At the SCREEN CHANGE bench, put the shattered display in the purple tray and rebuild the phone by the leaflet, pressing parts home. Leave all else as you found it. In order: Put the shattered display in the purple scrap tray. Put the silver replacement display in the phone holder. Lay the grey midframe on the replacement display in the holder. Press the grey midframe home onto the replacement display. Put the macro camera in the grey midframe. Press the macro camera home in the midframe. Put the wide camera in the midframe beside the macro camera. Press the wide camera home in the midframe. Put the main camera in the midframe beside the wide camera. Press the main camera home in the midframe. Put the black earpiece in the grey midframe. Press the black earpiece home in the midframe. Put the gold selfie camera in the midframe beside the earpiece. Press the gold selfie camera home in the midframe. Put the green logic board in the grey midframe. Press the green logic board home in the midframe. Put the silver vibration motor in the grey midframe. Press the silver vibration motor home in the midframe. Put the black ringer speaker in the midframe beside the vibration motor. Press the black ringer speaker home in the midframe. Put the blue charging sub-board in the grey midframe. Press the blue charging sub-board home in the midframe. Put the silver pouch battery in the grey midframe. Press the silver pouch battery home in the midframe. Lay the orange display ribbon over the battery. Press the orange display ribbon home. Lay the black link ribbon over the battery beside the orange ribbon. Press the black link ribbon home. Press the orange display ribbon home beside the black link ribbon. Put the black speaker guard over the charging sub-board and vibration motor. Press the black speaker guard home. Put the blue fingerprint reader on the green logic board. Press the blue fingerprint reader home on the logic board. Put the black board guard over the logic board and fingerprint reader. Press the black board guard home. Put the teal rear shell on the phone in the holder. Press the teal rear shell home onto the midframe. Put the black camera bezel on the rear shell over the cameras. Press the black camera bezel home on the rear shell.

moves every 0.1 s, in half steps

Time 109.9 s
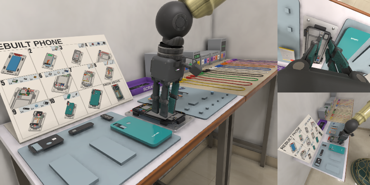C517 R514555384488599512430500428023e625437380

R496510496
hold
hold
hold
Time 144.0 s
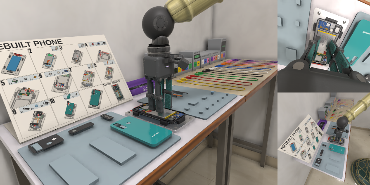C517 R512555394499600502430500429030e622447390

hold
hold
R500504500
R500510500
R500512500498500500500
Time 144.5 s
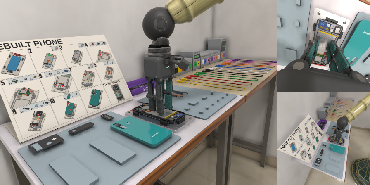C517 R512556394499600502430500429030e622447390

R500508500
R500504500
hold
R500502498500500498500
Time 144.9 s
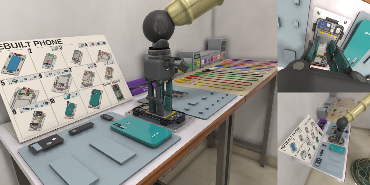C517 R512557394499600501430500429030e622448391

R502502498498500496500
hold
R500502498
R500500498
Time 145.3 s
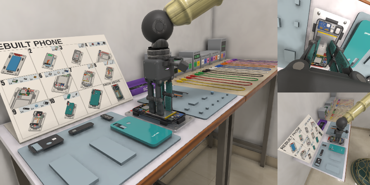C517 R512557394500600500430500429030e621448391

R500496498
hold
hold
hold
R498498500502500502500
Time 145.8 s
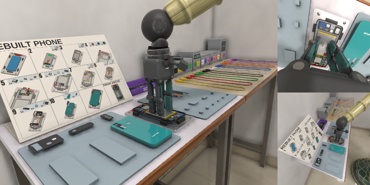C517 R513557394500600500430500429030e621448390

R498498500504500504500
R500498500
Re504504506
hold
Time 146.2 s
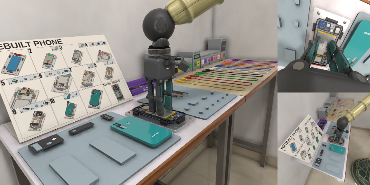C517 R512557394499600502430500429030e622447390

hold
hold
R498502498
R500506500498500498500
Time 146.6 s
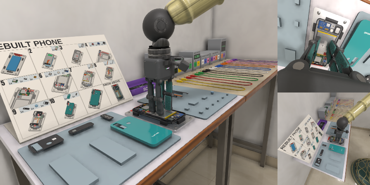C517 R512557394499600502430500429030e622448391

R500506500
hold
R500502498
R502502498498500498500
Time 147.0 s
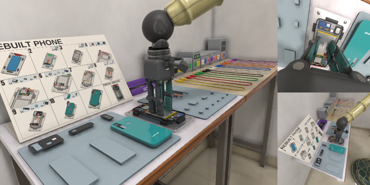C517 R512557394500600501430500429030e621448391

hold
hold
R500500498
R500496498
hold
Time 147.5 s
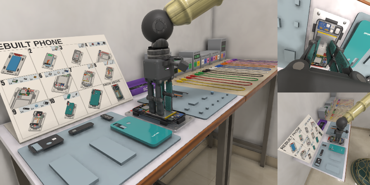C517 R512557394500600500430500429030e621448391

hold
hold
R500498500502500502500
R498498502
R498498500502500502500
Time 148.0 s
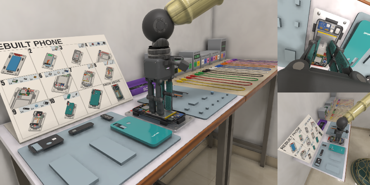C517 R512557394499600501430500429030e622448391

hold
R500498500
hold
hold
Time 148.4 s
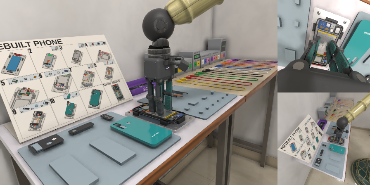C517 R512557394499600501430500429030e622447391

hold
R500504498
R500506498
R500506500
R500502500500500498500
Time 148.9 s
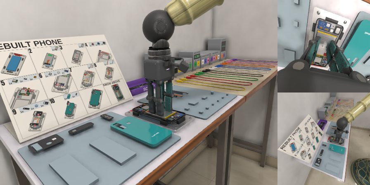C517 R512557394499600501430500429030e622448391

R500502500498500498500
R500502498
R502502498498500498500
hold
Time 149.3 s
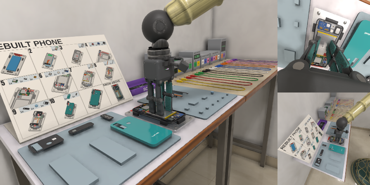C517 R513557394500600500430500429030e621448391

R500500498
R500496498500500500500
hold
hold
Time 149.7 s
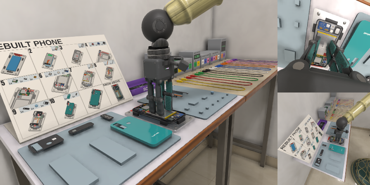C517 R513557394500600500430500429030e621448391

hold
R498498502502500502500
hold
R500498500502500502500
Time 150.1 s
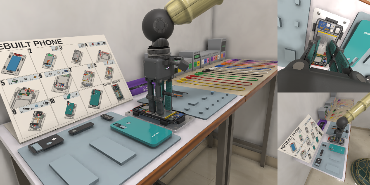C517 R512557394499600501430500429030e622447390

hold
hold
R500502500
R500506500500500498500
hold
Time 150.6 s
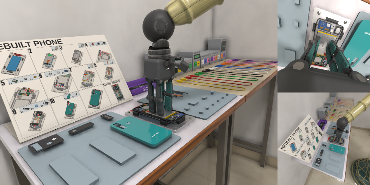C517 R512557394499600501430500429030e621447390

hold
R500502498498500500500
hold
R500502498498500498500
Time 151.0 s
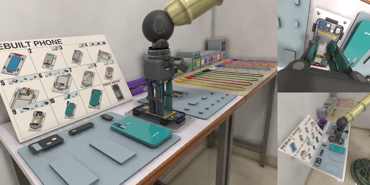C517 R512557394499600501430500429030e621448391

hold
R500500498
R500496498
hold
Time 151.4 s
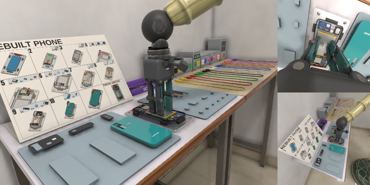C517 R513557394500600500430500429030e621448391

hold
hold
R500498500502500502500
R500498502
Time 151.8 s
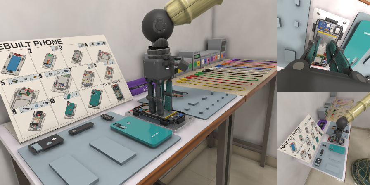C517 R512557394499600501430500429030e621447390

R500498500502500502500
R498498500
hold
hold
R500500500
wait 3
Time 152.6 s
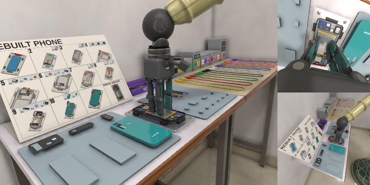C517 R512557394499600501430500429030e622447390

R500504500e502506506
R500506498
R500506498
R500502498500500498500
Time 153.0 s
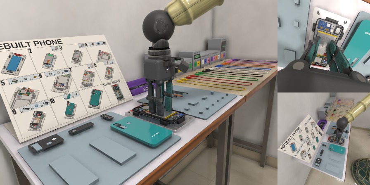C517 R512557394499600501430500429030e622448391

R500502498498500498500
hold
hold
hold
R502498498
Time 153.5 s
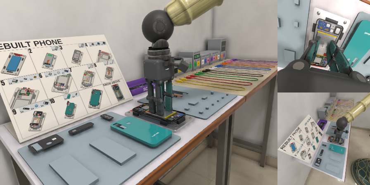C517 R512557394500600501430500429030e621448391

R502496498498500498500
R500496500
R498498500500500500500
hold
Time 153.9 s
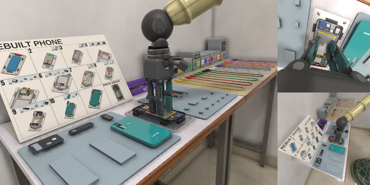C517 R513557394500600500430500429030e621448391

hold
hold
R492494508502500502470
R483488517506500506500
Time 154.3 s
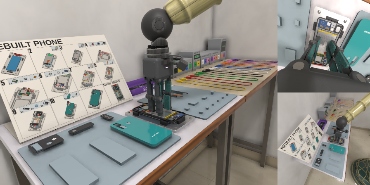C517 R512556394499600501430500429029e621448391

R471490531511500512500
R460494542517500517500e490496494
R460498542517500517500e488498494
R467500535513500515500e490496492
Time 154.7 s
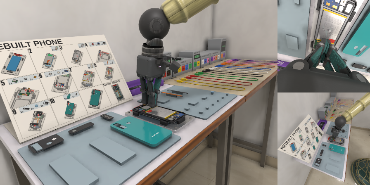C517 R503555403488599512430500429000e620447389

R479500521510500508500e490498496
R490502510e494500500
R496504504e496502500
hold
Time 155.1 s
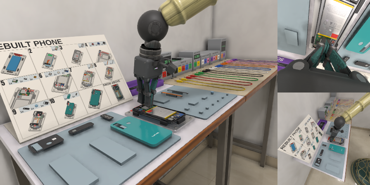C517 R501556406486598515430500429000e618447389

hold
hold
hold
R500506498
R500510498
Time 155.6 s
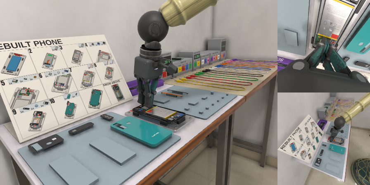C517 R501556405485598515430500429000e618447389

R502508498
R504504496
R504500496
R502500496
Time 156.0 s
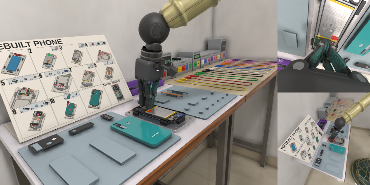C517 R502557405485598515430500429000e618447389

hold
hold
hold
R502498496
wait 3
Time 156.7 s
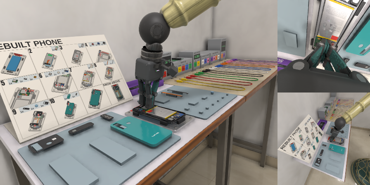C517 R502557405485598515430500429000e618447389

hold
R502500496
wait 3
R500498500
R498496502
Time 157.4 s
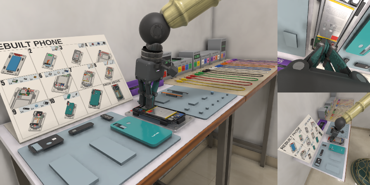C517 R502557405485598515430500429000e618447388

R498492502
R498492500
hold
R500498500
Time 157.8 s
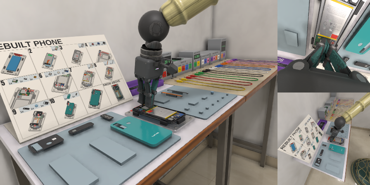C517 R502556405485598515430500429000e618447388

hold
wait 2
R504494492498500498500
R513490485494500496500
R523494473490500492500
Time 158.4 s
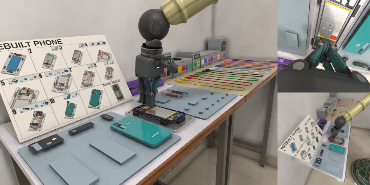C517 R503555404487598514430500429000e619446388

R531500465487500487500e512506510
R534502463487500485500e510508512
R531502465487500485500
R525500473488500490500
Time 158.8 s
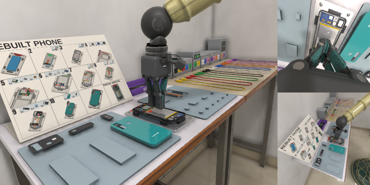C517 R509555397496600505430500429000e622447390

R517500483492500494530
R508500490496500496500
hold
hold
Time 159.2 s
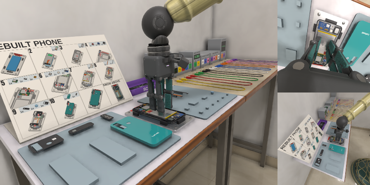C517 R513555394500600500430500429031e622447391

hold
R500508500
R500514500
R500516500
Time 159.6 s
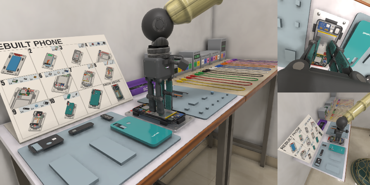C517 R513557394500600500430500429030e622448391

R500512500
R500508498
hold
hold
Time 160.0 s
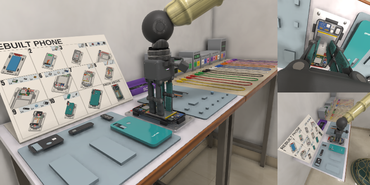C517 R513558394500600500430500429030e621448391

R498494500
R500484504
R511476528e522504509
R522476559e533512521
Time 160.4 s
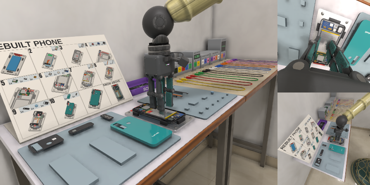C517 R514554398500600500430500429030e623448391

R529486583e537520526
R532496591500500500486e535524527
R532500593e533524529
R532500593e529524527
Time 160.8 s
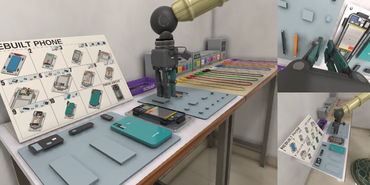C517 R521553418500600500430500429016e631453398

R532502593e525526525
R530502589e521524523
R527504577e517522521
R522510561e509520516
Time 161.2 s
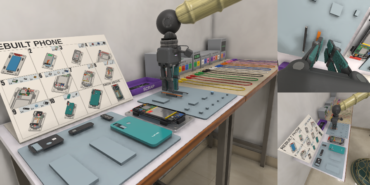C517 R527554437500600499430500429016e636459403

R514518541502500498500e504516512
R507518522
R502514506
R500510500
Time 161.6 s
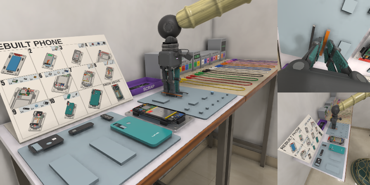C517 R529558442501600500430501429016e637461406

R500506498
R500504498
hold
hold
R498504498
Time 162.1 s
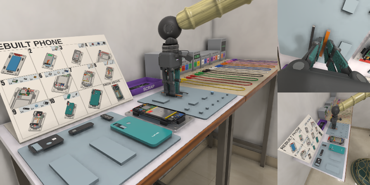C517 R529559442501600500430501429016e637462406

R498510500
R500510500
R500506498
hold
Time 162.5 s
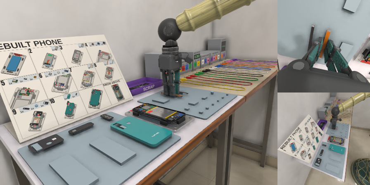C517 R529561442501600500430501429016e636462406

hold
R500498500500500500492
hold
hold
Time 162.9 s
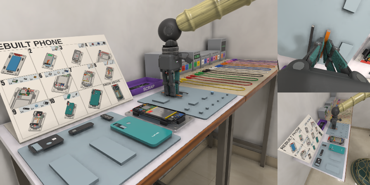C517 R529560442501600500430501429010e636462406

hold
hold
R500500500500500500497
R500500500500500500505
hold
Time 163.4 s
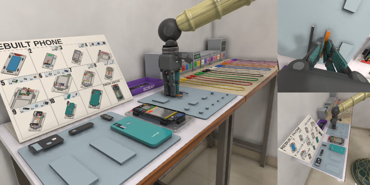C517 R529561442501600500430501429009e636462406

hold
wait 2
R498488498
R498476494
R491466474
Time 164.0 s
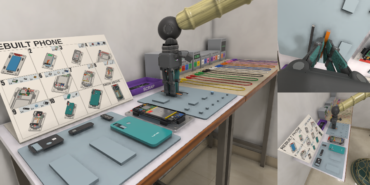C517 R529558441501600500430501429010e636461405

R482466447e497478482
R473478425e489476480
R470492411e481476477
R468498407e477474475
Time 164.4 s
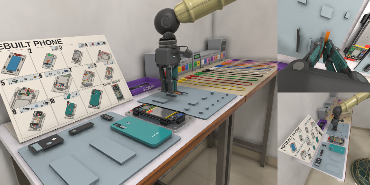C517 R524554426501600501430501429010e634456400

R468498407e475476475
R470498407e473476475
R472502411e473478477
R475502423e473482479
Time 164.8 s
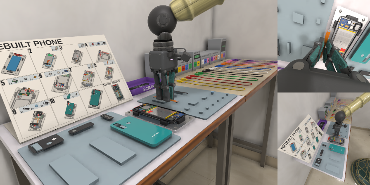C517 R517553406501600501430501429010e628450394

R478504439e477488483
R486506457
R491508472
R495508484
